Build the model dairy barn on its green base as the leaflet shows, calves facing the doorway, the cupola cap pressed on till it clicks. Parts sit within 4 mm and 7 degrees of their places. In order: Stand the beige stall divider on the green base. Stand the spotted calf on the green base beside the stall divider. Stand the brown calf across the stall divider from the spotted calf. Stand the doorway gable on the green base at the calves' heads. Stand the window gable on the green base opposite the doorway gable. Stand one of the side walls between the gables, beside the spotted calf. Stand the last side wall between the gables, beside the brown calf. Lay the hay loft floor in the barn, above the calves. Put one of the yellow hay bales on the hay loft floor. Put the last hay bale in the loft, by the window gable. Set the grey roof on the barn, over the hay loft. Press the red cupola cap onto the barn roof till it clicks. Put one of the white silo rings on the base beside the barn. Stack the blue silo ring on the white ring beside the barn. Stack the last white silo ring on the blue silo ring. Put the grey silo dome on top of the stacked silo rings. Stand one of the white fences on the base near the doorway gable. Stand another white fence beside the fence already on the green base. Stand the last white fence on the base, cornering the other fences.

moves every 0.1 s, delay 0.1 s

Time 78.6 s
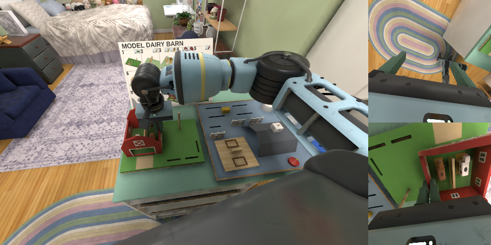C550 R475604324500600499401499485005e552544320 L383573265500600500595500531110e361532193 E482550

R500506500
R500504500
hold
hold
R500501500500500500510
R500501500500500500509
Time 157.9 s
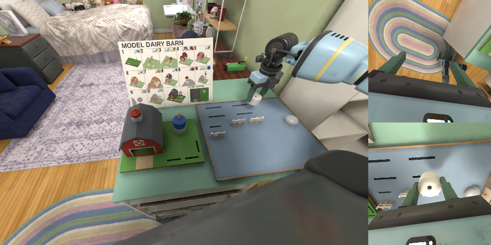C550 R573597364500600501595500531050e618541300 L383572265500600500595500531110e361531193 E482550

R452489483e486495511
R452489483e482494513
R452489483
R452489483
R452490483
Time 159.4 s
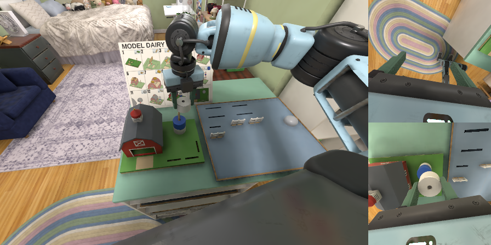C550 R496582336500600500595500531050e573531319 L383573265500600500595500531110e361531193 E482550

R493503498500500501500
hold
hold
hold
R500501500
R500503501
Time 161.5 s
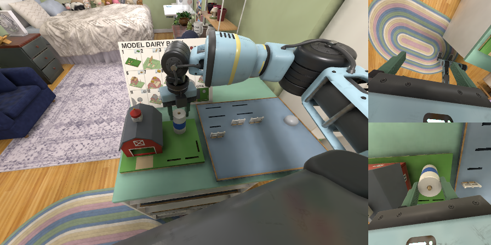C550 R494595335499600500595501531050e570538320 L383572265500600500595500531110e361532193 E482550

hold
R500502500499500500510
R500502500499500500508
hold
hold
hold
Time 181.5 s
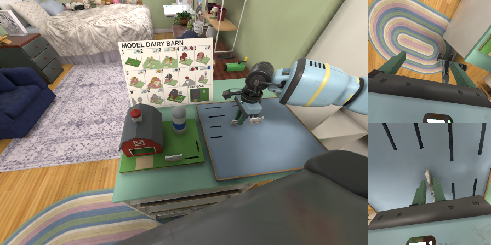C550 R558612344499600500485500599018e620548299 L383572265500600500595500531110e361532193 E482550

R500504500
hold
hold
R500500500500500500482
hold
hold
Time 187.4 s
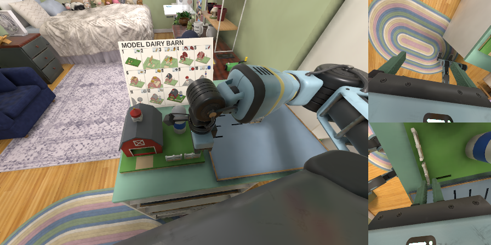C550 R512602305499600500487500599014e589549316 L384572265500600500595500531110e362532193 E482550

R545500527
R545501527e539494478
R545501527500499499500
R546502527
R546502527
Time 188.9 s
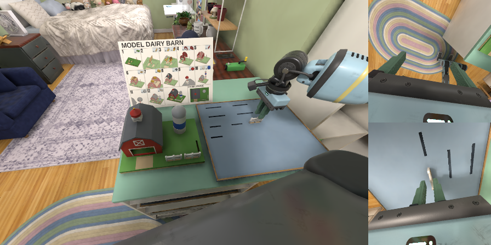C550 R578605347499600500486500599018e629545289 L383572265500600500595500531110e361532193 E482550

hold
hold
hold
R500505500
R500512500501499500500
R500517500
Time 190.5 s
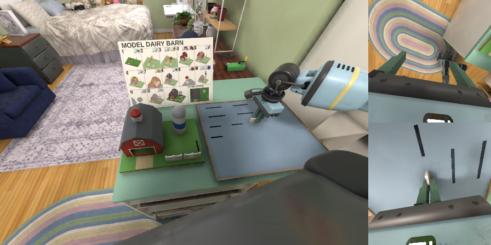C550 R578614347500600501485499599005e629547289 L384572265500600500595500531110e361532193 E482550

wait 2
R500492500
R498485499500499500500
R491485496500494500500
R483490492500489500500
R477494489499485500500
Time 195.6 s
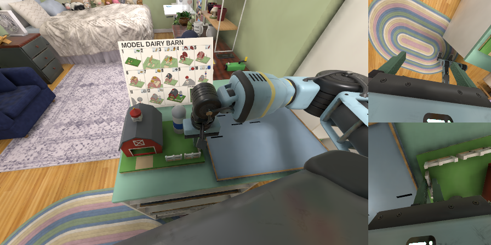C550 R512612314499600500401499486014e590552316 L384572265500600500595500531110e361531193 E482550

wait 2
R500491500
R500480500500500500536
R501466500
R503455500
R509451502
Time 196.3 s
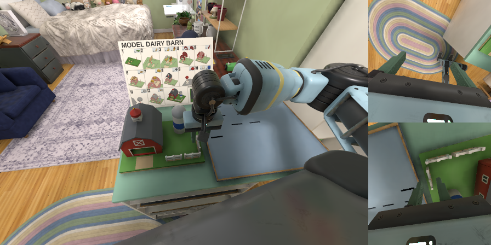C550 R512600314499600500401499486039e590548316 L384572265500600500595500531110e361532193 E482550

R518454503
R529460505e526480489
R538469506499500500500e533485484
R542480507e538492480
R542489507
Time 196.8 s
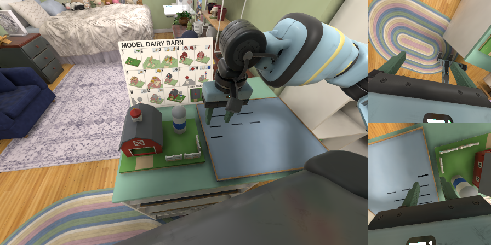C550 R527579317498600500401498486050e601537311 L384572265500600500595500531110e361531193 E482550

R532494505
R520498503
R509500502
hold
hold
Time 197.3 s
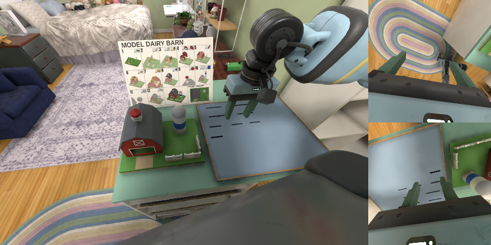C550 R539577319498600500401498486050e614537303 L384572265500600500595500531110e361531193 E482550

hold
hold
hold
hold
hold
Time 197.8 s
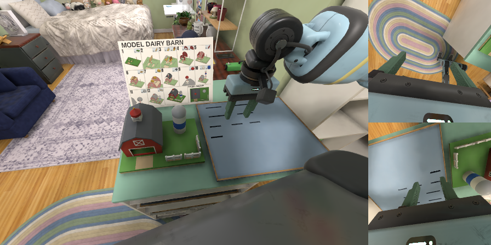C550 R539577319499600500401499486050e614537304 L384572265500600500595500531110e361531193 E482550

hold
hold
hold
hold
hold
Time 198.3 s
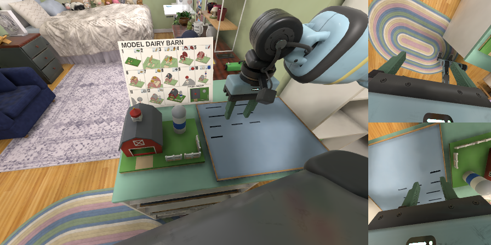C550 R539577319499600500401499486050e614537304 L384572265500600500595500531110e361531193 E482550

done
